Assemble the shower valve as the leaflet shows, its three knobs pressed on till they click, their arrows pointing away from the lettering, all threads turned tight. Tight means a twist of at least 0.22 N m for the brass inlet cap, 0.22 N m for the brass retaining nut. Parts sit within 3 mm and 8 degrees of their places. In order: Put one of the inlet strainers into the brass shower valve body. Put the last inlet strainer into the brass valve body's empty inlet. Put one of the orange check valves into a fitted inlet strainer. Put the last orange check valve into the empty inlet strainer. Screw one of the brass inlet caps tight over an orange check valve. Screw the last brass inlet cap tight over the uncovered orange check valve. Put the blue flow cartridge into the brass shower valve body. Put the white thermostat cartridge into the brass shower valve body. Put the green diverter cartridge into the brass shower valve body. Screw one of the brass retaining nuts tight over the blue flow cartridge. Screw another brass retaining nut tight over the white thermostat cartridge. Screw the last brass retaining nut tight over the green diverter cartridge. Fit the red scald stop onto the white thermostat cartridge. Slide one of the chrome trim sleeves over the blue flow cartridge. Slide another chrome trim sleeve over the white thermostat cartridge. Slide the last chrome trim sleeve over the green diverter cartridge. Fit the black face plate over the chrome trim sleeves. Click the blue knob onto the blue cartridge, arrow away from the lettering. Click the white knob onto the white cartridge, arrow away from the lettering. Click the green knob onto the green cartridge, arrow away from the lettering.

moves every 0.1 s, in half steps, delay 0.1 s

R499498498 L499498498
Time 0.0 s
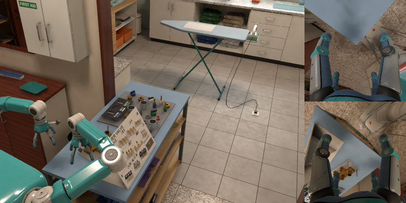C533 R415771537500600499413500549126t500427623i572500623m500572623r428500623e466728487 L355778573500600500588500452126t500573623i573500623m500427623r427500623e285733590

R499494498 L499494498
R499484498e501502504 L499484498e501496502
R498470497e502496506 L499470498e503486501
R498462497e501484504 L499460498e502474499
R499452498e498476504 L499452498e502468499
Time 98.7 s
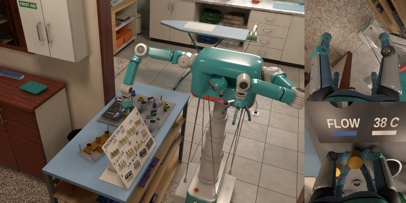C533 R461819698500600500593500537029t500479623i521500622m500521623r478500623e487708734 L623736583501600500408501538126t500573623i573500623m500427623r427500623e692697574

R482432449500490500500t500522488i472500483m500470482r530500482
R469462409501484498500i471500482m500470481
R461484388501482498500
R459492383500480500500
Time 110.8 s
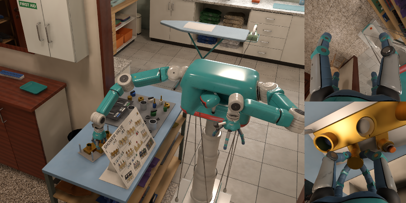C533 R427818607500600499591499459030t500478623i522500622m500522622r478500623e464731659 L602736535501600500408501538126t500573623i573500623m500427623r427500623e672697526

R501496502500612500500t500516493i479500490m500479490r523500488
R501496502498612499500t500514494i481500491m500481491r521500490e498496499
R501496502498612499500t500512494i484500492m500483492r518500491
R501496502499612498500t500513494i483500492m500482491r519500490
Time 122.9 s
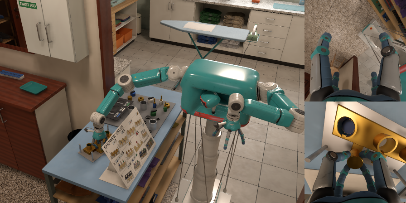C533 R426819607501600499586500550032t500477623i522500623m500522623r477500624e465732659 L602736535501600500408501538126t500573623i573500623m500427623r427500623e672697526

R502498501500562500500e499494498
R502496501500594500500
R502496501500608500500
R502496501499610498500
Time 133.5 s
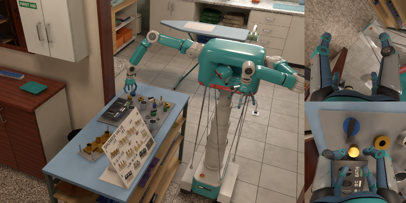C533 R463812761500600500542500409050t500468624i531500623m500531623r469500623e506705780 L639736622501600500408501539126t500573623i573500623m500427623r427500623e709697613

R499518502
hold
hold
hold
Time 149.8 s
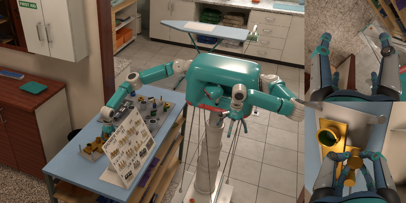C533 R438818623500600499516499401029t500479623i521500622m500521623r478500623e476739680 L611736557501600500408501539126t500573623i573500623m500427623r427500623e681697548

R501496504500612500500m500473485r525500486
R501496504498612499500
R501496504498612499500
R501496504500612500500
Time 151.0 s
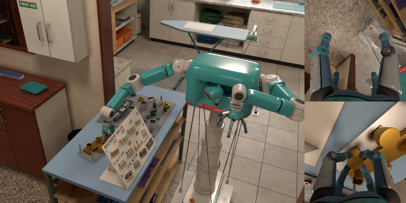C533 R438818622500600499428500569029t500479623i521500623m500521623r479500622e478744680 L611736556501600500408501539126t500573623i573500623m500427623r427500623e681697548

R503496503498604499500
R503496503501564498500
R503496503500524500500
R503494503500504500500
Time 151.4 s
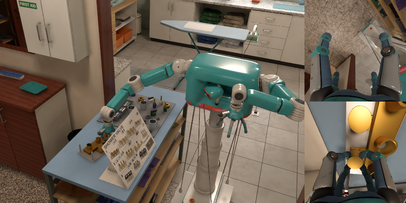C533 R438818623500600499479501598029t500478623i521500623m500521623r479500622e479745680 L611736556501600500408501539126t500573623i573500623m500427623r427500623e681697548

hold
Rt500514493i481500490m500480490r519500491
R503496503t500505498i493500497m500493497r507500497
R503496503500496500500t500499500i501500500m500501500r499500500
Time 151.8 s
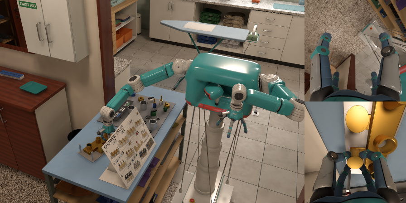C533 R438818623500600499480501598030t500478623i522500623m500521623r478500623e479745680 L611736556501600500408501539126t500573623i573500623m500427623r427500623e681697548

R503498503500486500500t500498500i502500500m500502500r498500500
R501498502500470500500t500497500i503500500m500503500r497500500
R502498501500438500500t500497500i503500500m500504500r496500500e494490498
R502496501500406500500t500496500i505500500m500506500r495500500
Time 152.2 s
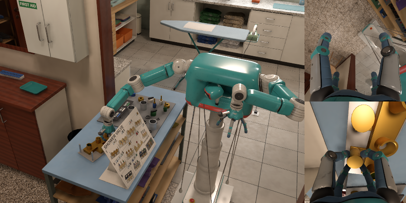C533 R438818623500600499464501593036t500474623i525500623m500524623r476500623e479745680 L611736557501600500408501539126t500573623i573500623m500427623r427500623e681697548

R500496500500392500500
R500498500500388500500i502500500
R502498501500388500500i501500500
R501496502499390502500
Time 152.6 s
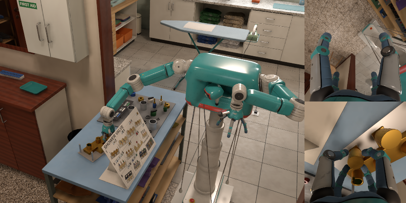C533 R439818623500600499405501530044t500471623i529500623m500529623r472500623e478743680 L611736557501600500408501539126t500573623i573500623m500427623r427500623e681697548

R499496502499388502500
R499496502502388501500
R500496500502390501500
R500498500500390500500e497488497
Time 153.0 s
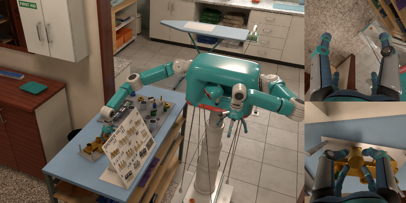C533 R438818623500600500409500459045t500471623i529500623m500529623r471500623e477742680 L611736557501600500408501539126t500573623i573500623m500427623r427500623e681697548

R502498501500388500500
R501496502500388500500
R501496502500388500500
R500496500499388502500
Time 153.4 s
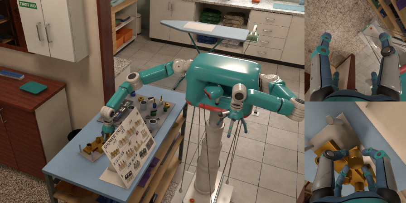C533 R438818623500600499479499402045t500471623i529500623m500529623r471500623e476739680 L611736557501600500408501539126t500573623i573500623m500427623r427500623e681697548

R500498500499390502500
R500498500502390501500
R499498502502388501500
R502498501500388500500
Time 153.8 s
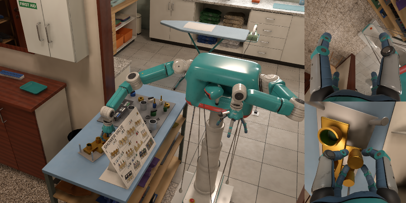C533 R438818623500600499549499413045t500471623i529500623m500529623r471500623e476739680 L611736557501600500408501539126t500573623i573500623m500427623r427500623e681697548

R501496502499390502500
R499496502499390502500
R501498502502388501500e497490497
R502498501502388501500t500505500i496500500m500495500r503500500
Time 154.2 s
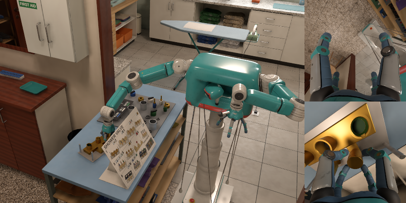C533 R439818623500600499599500488045t500471623i529500623m500529623r471500623e476738679 L611736557501600500408501539126t500573623i573500623m500427623r427500623e681697548

R500496500500388500500t500506500i495500500r504500500
R499498502500396500500t500506500i495500500m500495500r504500500
R499498502499436502500t500506500i495500500m500495500r504500500
Rt500502500i495500500m500495500r504500501
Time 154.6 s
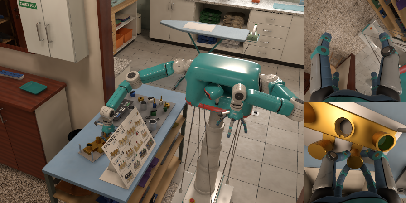C533 R438818623500600499584501554034t500477624i524500623m500524624r475500623e475737679 L611736557501600500408501539126t500573623i573500623m500427623r427500623e681697548

R501496502500496500500t500500499i495500500m500499500r502500500
R502498501500502500500t500505498i496500499m500494498r504500499
R502498501500512500500t500513495i486500494m500485493r514500494
R502498501500528500500t500519491i478500488m500476487r523500488
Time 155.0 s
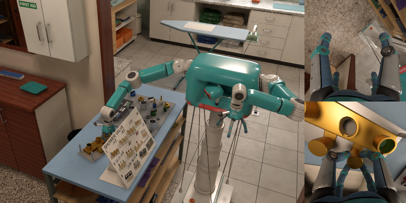C533 R438818623500600499585501552031t500478623i522500623m500523623r476500623e475737679 L611736557501600500408501539126t500573623i573500623m500427623r427500623e681697548

R502498501498562499500t500515493i482500490m500480490r519500491
R502496501498594499500i483500491m500481491
R502496501501608498500
R502496501501610498500i482500492m500480491
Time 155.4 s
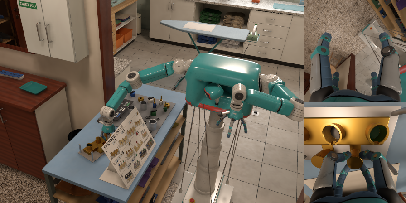C533 R438818623500600499600500494030t500479623i521500622m500522623r477500623e476738679 L611736557501600500408501539126t500573623i573500623m500427623r427500623e681697548

R502496501498610499500e498496499
R502496501498612499500t500516493i481500491m500479490r519500491
R502496501498612499500r520500491
R499496502500612500500i480500490m500478489r520500490
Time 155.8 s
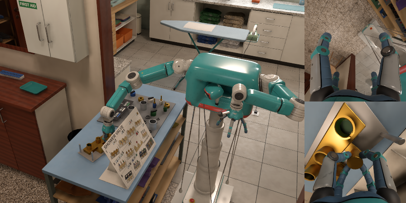C533 R438818623500600499563499422030t500479623i521500623m500522623r477500623e476738680 L611736557501600500408501539126t500573623i573500623m500427623r427500623e681697548

R499496502500612500500r521500490
R499496502498610499500t500517492i479500489m500477488
R499496502498610499500r522500489
R499496502498612499500i478500489m500476488
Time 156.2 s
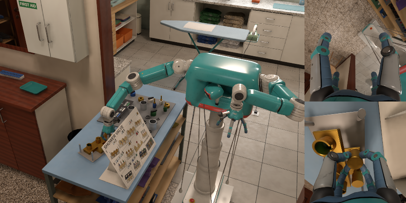C533 R439818623500600499486499401030t500479623i521500623m500522623r478500622e476740680 L611736557501600500408501539126t500573623i573500623m500427623r427500623e681697548

R499496502500612500500t500518491i478500488
R499494502500612500500t500519491i476500487m500474487r524500488
R499494504498612499500m500474486r524500487
R501496504498612499500e499500504
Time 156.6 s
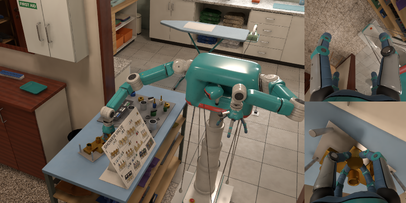C533 R438818622500600499417500444029t500479623i521500623m500522623r478500622e477741680 L611736556501600500408501539126t500573623i573500623m500427623r427500623e681697548

R501496504500612500500
R501494504500612500500
R501494504498612499500
R501496504498610499500
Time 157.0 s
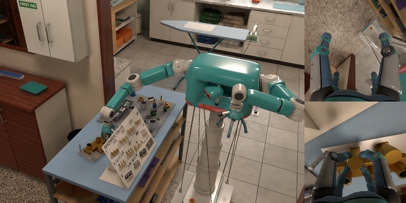C533 R438818622500600499401500514029t500479623i521500623m500522623r478500622e477742680 L611736556501600500408501539126t500573623i573500623m500427623r427500623e681697548

R501496504500612500500
R503494505500612500500
R503494505500610500500e501502502
R503496505500604500500
